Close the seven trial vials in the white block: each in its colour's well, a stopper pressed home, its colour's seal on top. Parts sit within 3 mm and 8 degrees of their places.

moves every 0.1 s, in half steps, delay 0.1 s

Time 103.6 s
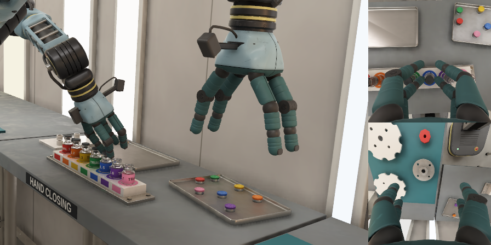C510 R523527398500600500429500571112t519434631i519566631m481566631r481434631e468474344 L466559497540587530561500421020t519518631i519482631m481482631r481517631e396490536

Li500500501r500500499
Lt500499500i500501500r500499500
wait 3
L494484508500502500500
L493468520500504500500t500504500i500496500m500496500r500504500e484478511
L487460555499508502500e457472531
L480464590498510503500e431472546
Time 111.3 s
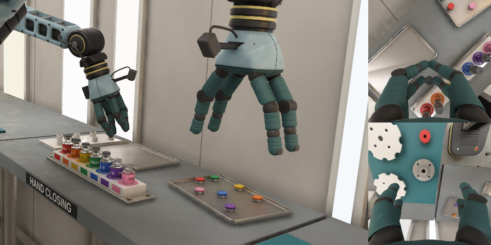C510 R523527398500600500429500571112t519434631i519566631m481566631r481434631e468474344 L466554519539592496489500401000t519505631i519492630m481484631r481515631e375487548

L530496355498518499500
L530498355498518499500
L529502364498518499500i500503499
L525506379500516500500t500498499
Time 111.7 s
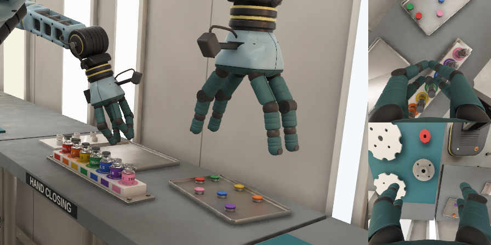C510 R523527398500600500429500571112t519434631i519566631m481566631r481434631e468473344 L471554496538592492479500402000t519505631i519492630m481484631r481515631e387486541

L517510410500512500500
L509512444
L503512475
hold
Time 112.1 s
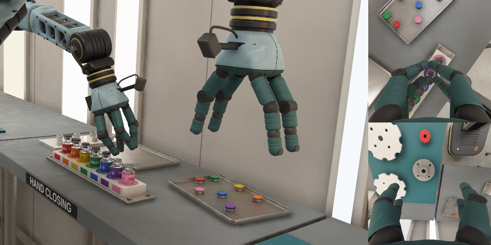C510 R523527398500600500429500571112t519434631i519566631m481566631r481434631e468473344 L474556485537592490474500403000t519505631i519491631m481484631r481515631e394488536

hold
hold
hold
L498500499
L500504497
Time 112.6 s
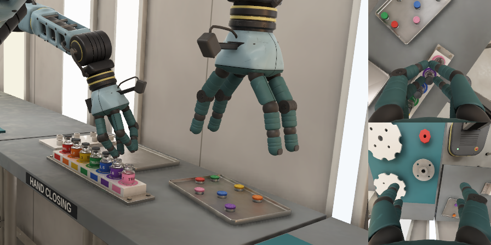C510 R523527398500600500429500571112t519434631i519566631m481566631r481434631e468474344 L474557484537592490474500403000t519505631i519491631m481484631r481515631e395488536

L500508497
L500514497
L498514499t500502500i500500499m500503499r500497499
L497512500t500509500i500494500m500501499r500500499
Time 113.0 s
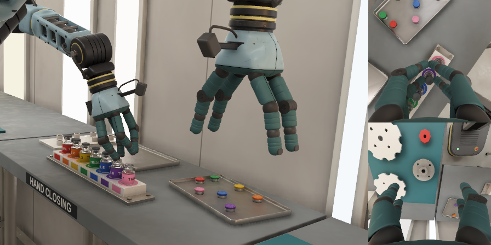C510 R523527398500600500429500571112t519434631i519566631m481566631r481434631e468473344 L474559484537592490474500403000t519505631i519491631m481484631r481515631e395489536

Lt500513500i500490500m500499500r500503500
Li500491501m500499500
hold
hold
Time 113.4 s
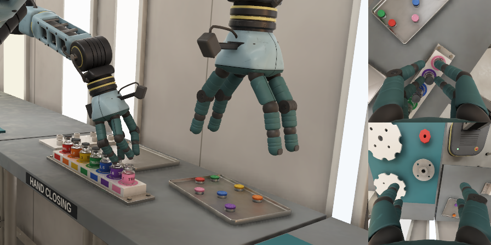C510 R523527398500600500429500571112t519434631i519566631m481566631r481434631e468473344 L474560484537592490474500403018t519517631i519483631m481483631r481517631e395489536

Li500499500
Li500501500
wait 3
L494500501
Li500499500
hold
L497498500
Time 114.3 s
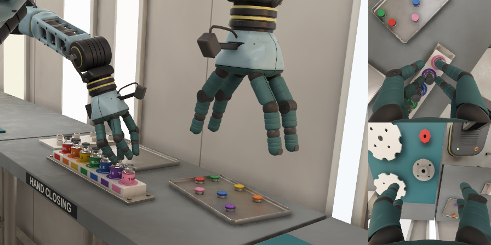C510 R523527398500600500429500571112t519434631i519566631m481566631r481434631e468473344 L474560484537592490474500403019t519518631i519482631m481483631r481518631e395489536

hold
hold
L496484505
L489468514t500504500i500496500m500496500r500504500
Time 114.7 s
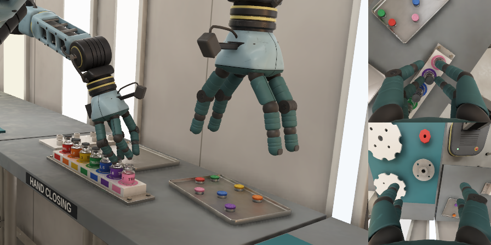C510 R523527398500600500429500571112t519434631i519566631m481566631r481434631e468474344 L474559484537592490474500403020t519518631i519482631m481483631r481518631e395489536

L474462545
L456464579i500497500
L443476610m500498500
L435484624e395490557
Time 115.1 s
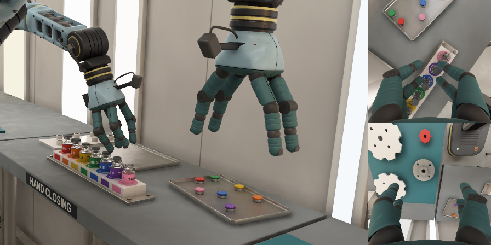C510 R523527398500600500429500571112t519434631i519566631m481566631r481434631e468473344 L469554494538592490474500403027t519522631i519479631m481479631r481521631e386487542

L433492630e393498550
L432498632e392500542
L431504630e389506535
L429508632e399510525
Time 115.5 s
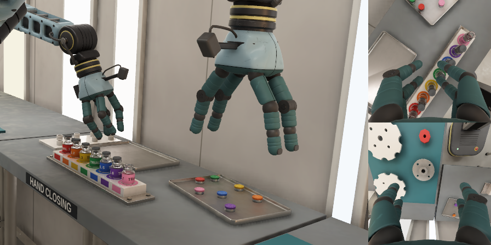C510 R523527398500600500429500571112t519434631i519566631m481566631r481434631e468474344 L459553515538592490474500403027t519522631i519479631m481479631r481521631e369487550

L429508632500500500500e402510517
L432510632
L432514632
L432514632
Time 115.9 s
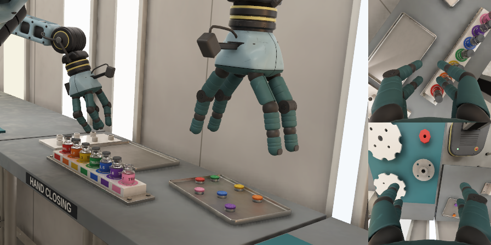C510 R523527398500600500429500571112t519434631i519566631m481566631r481434631e468474344 L448555536538592489474500403027t519522631i519479631m481479631r481521631e353489552

L431518630
L431522630
L431526630
L433530627e468514496
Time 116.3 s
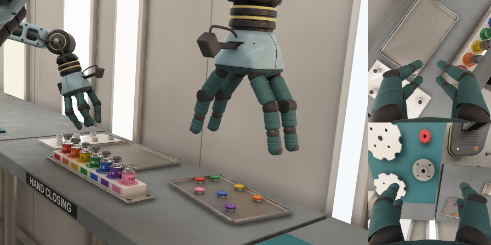C510 R523527398500600500429500571112t519434631i519566631m481566631r481434631e468474344 L438558557538592489474499403027t519522631i519479631m481478631r481521631e343492552

L440534618e480512497
L448540601
L463540570
L477536541
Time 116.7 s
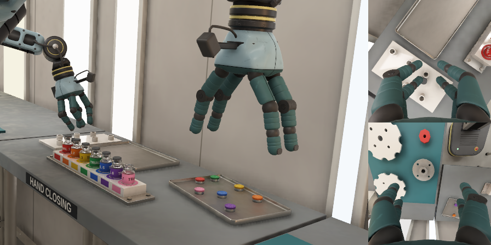C510 R523527398500600500429500571112t519434631i519566631m481566631r481434631e468474344 L429564574538592489474499403027t519522631i519479631m481478631r481521631e340494552

L488524516
hold
hold
L498500499
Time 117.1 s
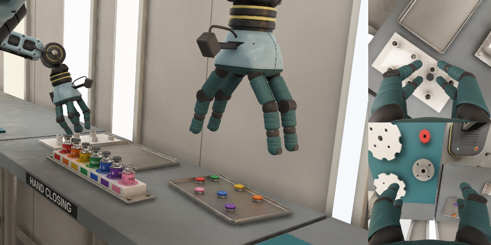C510 R523527398500600500429500571112t519434631i519566631m481566631r481434631e468474344 L428567576538592490474500403027t519522631i519479631m481478631r481521631e340496552

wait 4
L501498498
hold
hold
hold
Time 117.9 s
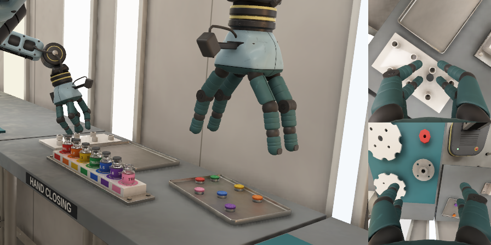C510 R523527398500600500429500571112t519434631i519566631m481566631r481434631e468474344 L429567576538592490474500403027t519522631i519479631m481478631r481521631e340496552

hold
L497510498
L497520498
L497528498
L497528498
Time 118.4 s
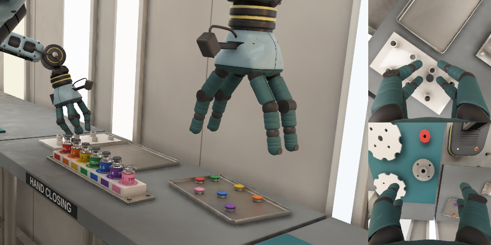C510 R523527398500600500429500571112t519434631i519566631m481566631r481434631e468474344 L429570576538592490474500403027t519522631i519479631m481478631r481521631e341496552

L497522498
L497514498t500496500i500505500m500505500r500495500
L498508499
Lt500496500i500505500m500505500r500495500
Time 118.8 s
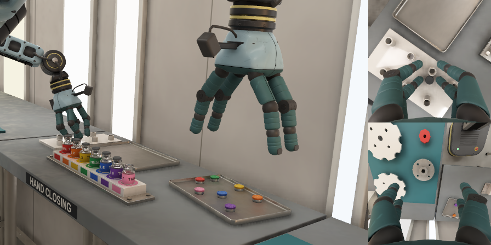C510 R523527398500600500429500571112t519434631i519566631m481566631r481434631e468474344 L428573576538592490474500403021t519519631i519481631m481481631r481519631e341498552

L497504500t500496500i500505500m500505500r500495500
Lt500496500i500505500m500505500r500495500
Lt500496500i500505500m500505500r500495500
Lt500496500i500505500m500500499r500500499
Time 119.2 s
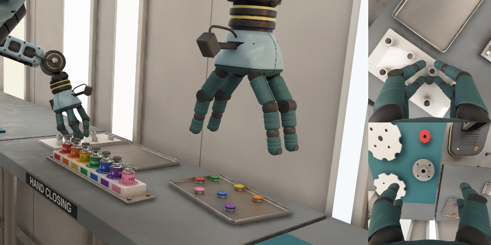C510 R523527398500600500429500571112t519434631i519566631m481566631r481434631e469474344 L428573576538592490474500403011t519515631i519487631m481484632r481516632e341498552

L498504499t500496500i500505500m500500499r500500499
Lt500496500i500505500
Lt500496500i500505500
Lt500496500i500505500m500499500r500501500
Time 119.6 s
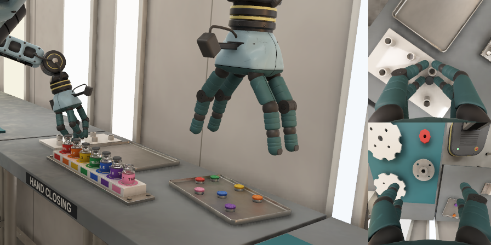C510 R523527398500600500429500571112t519434631i519566631m481566631r481434631e469474344 L428573576538592490474500403001t519510631i519492631m481484631r481516631e341498552

Lt500496501
Lt500496501
Lt500499499i500504498m500502500r500498500
L497498500t500498498i500506497m500504499r500496499
L497490500
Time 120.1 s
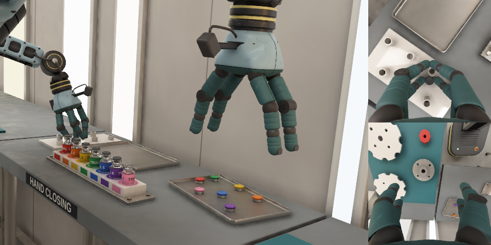C510 R523527398500600500429500571112t519434631i519566631m481566631r481434631e469474344 L428573576538592490474500403000t519508632i519494632m481484630r481516630e341498552

L502472494t500496498i500507497m500506499r500495499
L508446483t500496499m500505499r500495499
L519428457
L534422431i500506498
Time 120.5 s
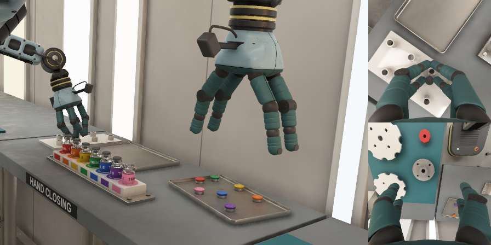C510 R523527398500600500429500571112t519434631i519566631m481566631r481434631e468474344 L429568575538592490474500403000t519508631i519495631m481485631r481516631e340495552

L547432403e516470502
L556444387e528468503
L562456379
L563466375t500497499
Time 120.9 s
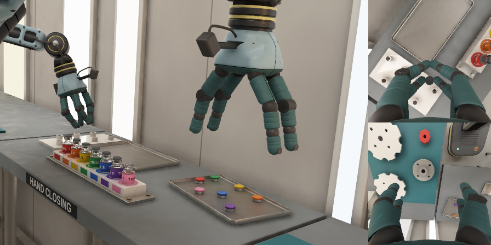C510 R523527398500600500429500571112t519434631i519566631m481566631r481434631e468474344 L437558560538592490474500403000t519507631i519495631m481484631r481516631e343491552

L564472370
L564478370
L564484370t500497498i500505497
L565488372
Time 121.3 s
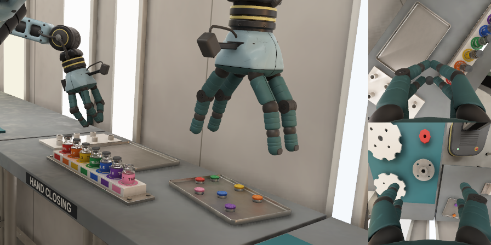C510 R523527398500600500429500571112t519434631i519566631m481566631r481434631e468474344 L447553540537592490474500403000t519508631i519495631m481484631r481516631e353488552

L564490370e598484486
L564492370t500498499e603484479
L564496370e606486471
L564498370
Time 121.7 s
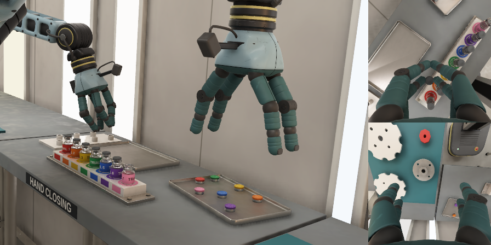C510 R523527398500600500429500571112t519434631i519566631m481566631r481434631e468473344 L458552519537592490474500403000t519508631i519495631m481484631r481516631e369485550

L564500370i500504498
L564502370
L564506370t500498499
L565510372
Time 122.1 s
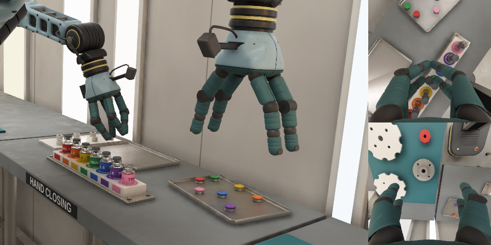C510 R523527398500600500429500571112t519434631i519566631m481566631r481434631e468474344 L469552499537592490474500403000t519508631i519495631m481484631r481516631e387485542

L559512380
L551516394
L537518420
L522518454
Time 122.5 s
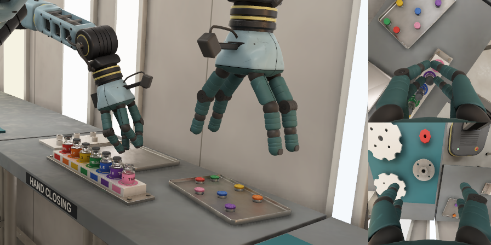C510 R523527398500600500429500571112t519434631i519566631m481566631r481434631e468474344 L479555480537592490474500403000t519508631i519495631m481484631r481516631e400487531

L509514482
L501508496t500498499
hold
hold
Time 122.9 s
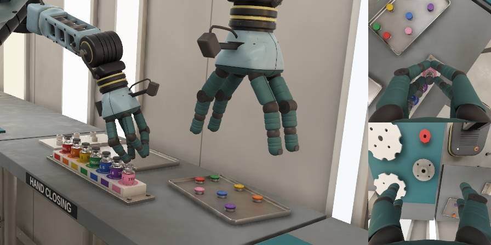C510 R523527398500600500429500571112t519434631i519566631m481566631r481434631e468474344 L481557476538592490474500403000t519508631i519495631m481484631r481516631e402489529

hold
hold
hold
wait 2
Li500503498
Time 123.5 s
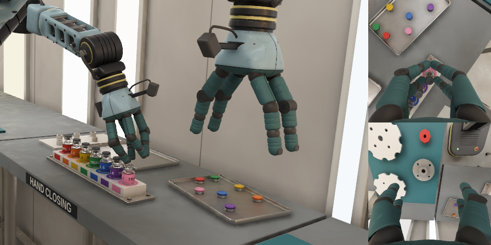C510 R523527398500600500429500571112t519434631i519566631m481566631r481434631e468474344 L481557476538592490474500403000t519508630i519495630m481484631r481516631e402489529

hold
hold
Lt500499499
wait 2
L498502499
L501504498
L501510498
L500512500
L498514499t500501500i500499500m500503499r500497499
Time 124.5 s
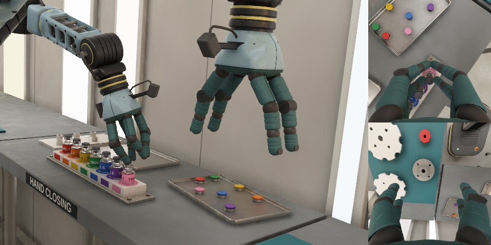C510 R523527398500600500429500571112t519434631i519566631m481566631r481434631e468474344 L482558476538592490474500403000t519509630i519495630m481484631r481516631e403489528

L497512500t500507501i500491501m500501500r500499500
L496508499t500511501i500486501m500498500r500502500
hold
Lt500505500
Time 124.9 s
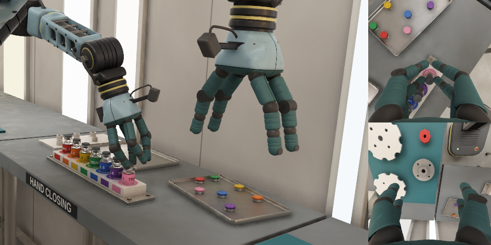C510 R523527398500600500429500571112t519434631i519566631m481566631r481434631e468474344 L482560476538592490474500403014t519516631i519486631m481483631r481517631e403490528

L497500500t500501500i500497500
hold
Lt500499500
hold
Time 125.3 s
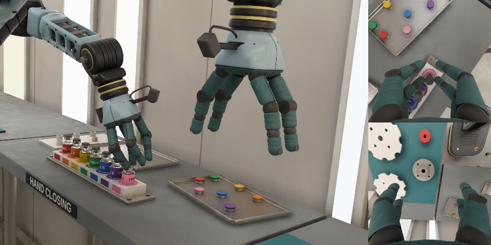C510 R523527398500600500429500571112t519434631i519566631m481566631r481434631e468474344 L482560476538592490474500403021t519519631i519481631m481482631r481517631e403490528

Lt500499500i500501500
Lt500499500
L494498501
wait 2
L497500500
hold
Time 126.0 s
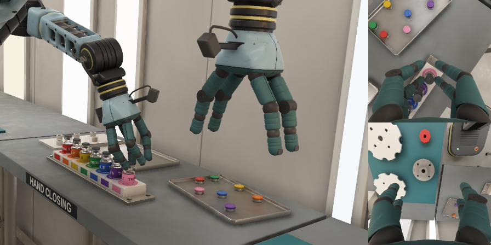C510 R523527398500600500429500571112t519434631i519566631m481566631r481434631e468474344 L481560476538592490474500403019t519518631i519482631m481482631r481517631e403490528

hold
L497484500
L497472500
L497466500e497476500
